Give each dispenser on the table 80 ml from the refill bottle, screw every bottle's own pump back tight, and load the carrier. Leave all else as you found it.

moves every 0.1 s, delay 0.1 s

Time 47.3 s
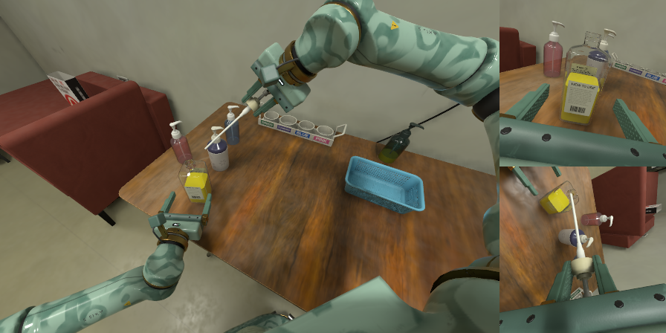C548 R505557356439574527439434544031e607535314 L456617331505514599600500495100e393591240 E480548

R554529509465502506500
R554531508466502501500
R554534507466501496500
R552537507467501492500e490502509
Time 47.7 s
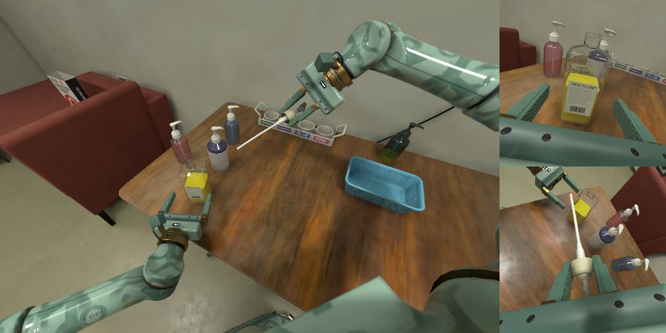C548 R528570359434575492445459573031e612540310 L456617331505514599600500495100e393591240 E480548

R545540506472501490500
R536544505478501490500
R524553502486500493500
R512559501493500496500
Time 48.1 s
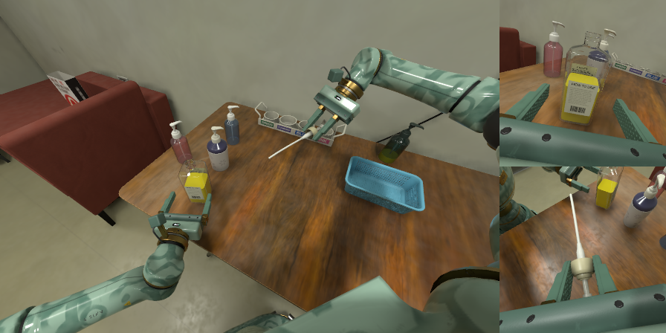C548 R544585362442574467443492582031e607542314 L456617331505514599600500495100e393591240 E480548

R505563500497500498500
R501563500
R500562500501500499500
R500558500
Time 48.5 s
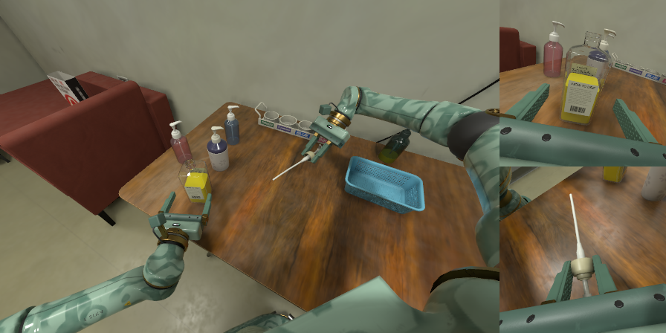C548 R547610362444573461443500582031e601551317 L456617331505514599600500495100e393591240 E480548

R500548500
R500536500
R500522500
R500511500
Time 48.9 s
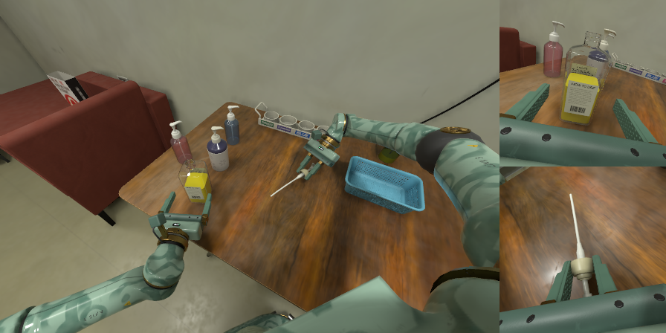C548 R547632362444574461443500582031e594562319 L456617331505514599600500495100e393591240 E480548

R500504500
hold
hold
R500499499
